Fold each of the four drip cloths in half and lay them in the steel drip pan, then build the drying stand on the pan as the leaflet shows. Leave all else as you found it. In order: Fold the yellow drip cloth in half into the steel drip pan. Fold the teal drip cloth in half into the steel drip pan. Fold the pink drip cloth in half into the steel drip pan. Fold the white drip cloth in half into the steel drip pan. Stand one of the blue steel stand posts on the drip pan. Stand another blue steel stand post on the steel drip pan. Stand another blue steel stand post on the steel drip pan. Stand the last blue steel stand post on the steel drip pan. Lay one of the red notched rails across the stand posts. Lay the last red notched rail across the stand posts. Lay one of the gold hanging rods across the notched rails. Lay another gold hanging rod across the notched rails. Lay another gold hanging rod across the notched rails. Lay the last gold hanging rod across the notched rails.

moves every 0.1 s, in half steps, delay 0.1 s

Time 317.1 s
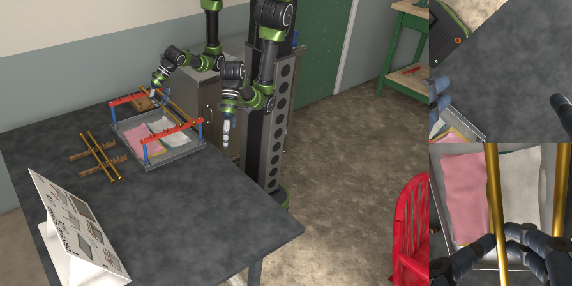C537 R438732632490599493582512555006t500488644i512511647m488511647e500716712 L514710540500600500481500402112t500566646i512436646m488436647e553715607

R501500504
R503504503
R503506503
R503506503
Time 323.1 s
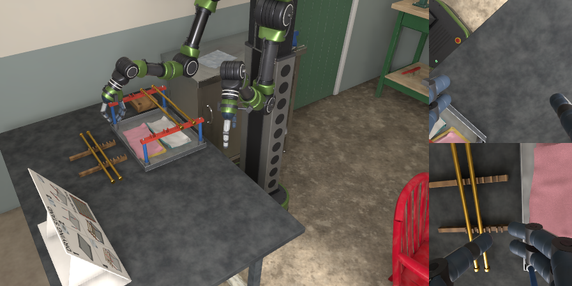C537 R388733600491599493582511555017t500483646i512517647m488517647e464702673 L514710540500600500481500402112t500566646i512436646m488436647e553715607

R454536472
R459546472
R462560476
R467568478
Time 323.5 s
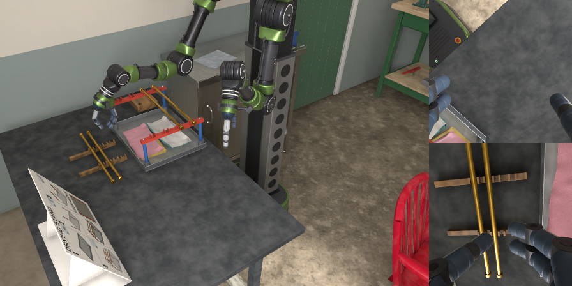C537 R380739594491599493582512556017t500483646i512517647m488517647e459698669 L514710540500600500481500402112t500566646i512436646m488436647e553715607

R472572483
R478572488
R485568492
R491564496
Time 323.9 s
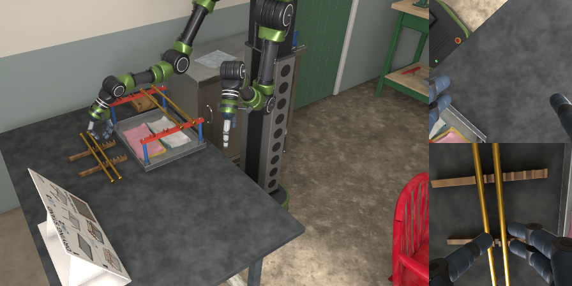C537 R375753591490599493582512556017t500483646i512517647m488517647e456694666 L514710540500600500481500402112t500566646i512436646m488436647e553715607

R495558497
R498554501
R500548500
R500542500
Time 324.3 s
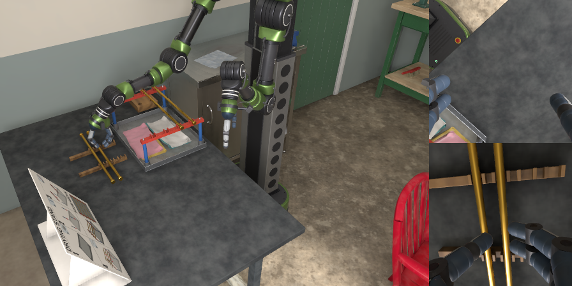C537 R374761590490599493582512555017t500483646i512517647m488517647e454692664 L514710540500600500481500402112t500566646i512436646m488436647e553715608

R501528502
hold
hold
hold
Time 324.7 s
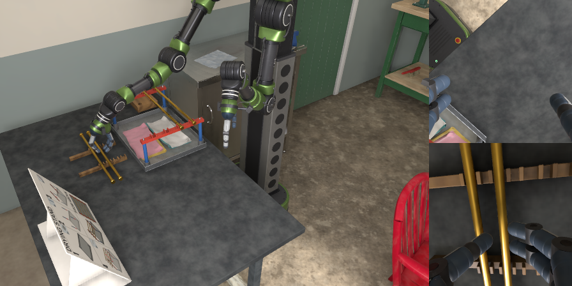C537 R374766590490599493582512555017t500483646i512517647m488517647e453691664 L514710540500600500481500402112t500566646i512436646m488436647e553715607

hold
R501506502
R501514502500502500500
R501520502
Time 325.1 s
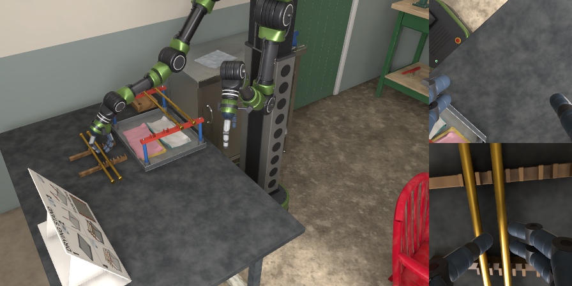C537 R374767590490599493582512555017t500483646i512517647m488517647e453691663 L514710540500600500481500402112t500566646i512436646m488436647e553715607

R501520502
R501518502
R501516504
R501512504
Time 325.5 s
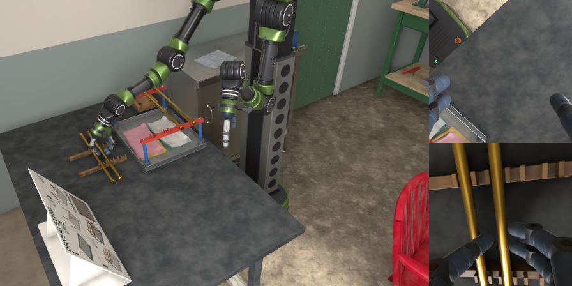C537 R374771590490599493583512555017t500483646i512517647m488517647e452689662 L514710540500600500481500402112t500566646i512436646m488436647e553715607

R501506502
hold
hold
hold
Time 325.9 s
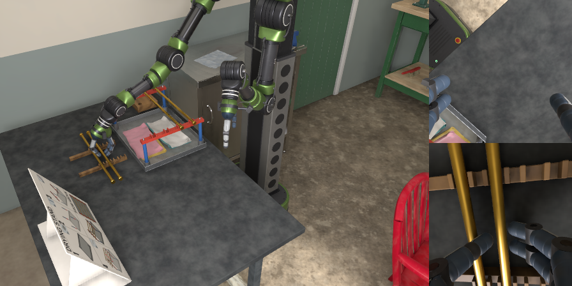C537 R374772590490599493583512555017t500483646i512517647m488517647e451689662 L514710540500600500481500402112t500566646i512436646m488436647e553715607

Rt500504500i500495500m500495500
Rt500505500m500494500
Rt500505500i500494500m500494500
Rt500505500i500500499m500499500
Rt500501499i500498499m500497499
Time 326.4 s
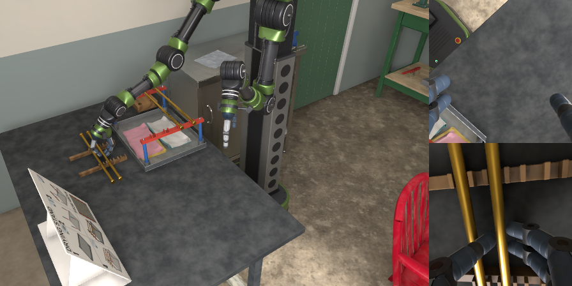C537 R374772590490599493583512555010t500487646i512514647m488514648e451689662 L514710540500600500481500402112t500566646i512436646m488436647e553715607

Rt500507497i500493497m500492497
Rt500512494i500488496m500487495
Rt500515492i500486494m500485493
Rt500515493
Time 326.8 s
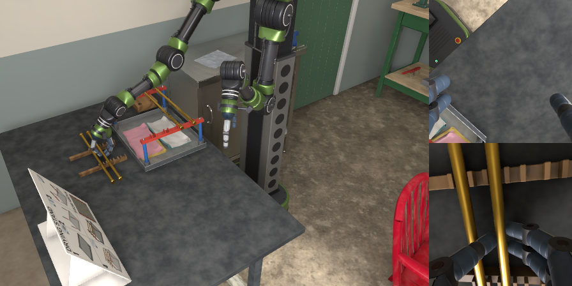C537 R374772590490599493583512555007t500489645i512513647m488513647e451689662 L514710540500600500481500402112t500566646i512436646m488436647e553715607

Ri500487495m500486494
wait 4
R501494504
hold
hold
